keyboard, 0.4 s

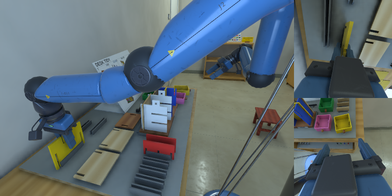R 384 308 991, -76 64 10, 13 -1 99, 94. L -294 381 467, 5 99 16, 95 0 -31, 18. Base. Camera 1267, -1 42 91, 100 4 0

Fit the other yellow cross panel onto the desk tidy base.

L> f1 x18
